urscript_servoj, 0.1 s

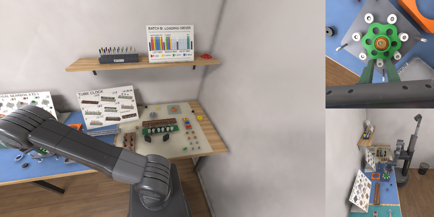R joints -71 67 41 0 72 27, 347 647 82, 0 -1 -100, 69 -72 1, 26. Torso joints 495. Base. Head -9 41. Camera -86 -9 723, 74 -11 -66, -15 -99 0
servoj([-1.2462, 1.1707, 0.7184, -0.0026, 1.2557, 0.4797])
rq_move(194)
set_torso([0.495])
set_base([0.000, 0.000, 0.0000])
set_head([-0.1492, 0.7221])

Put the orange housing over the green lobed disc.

servoj([-1.2457, 1.1648, 0.7218, -0.0017, 1.2544, 0.4876])
set_base([0.000, 0.000, -0.0001])
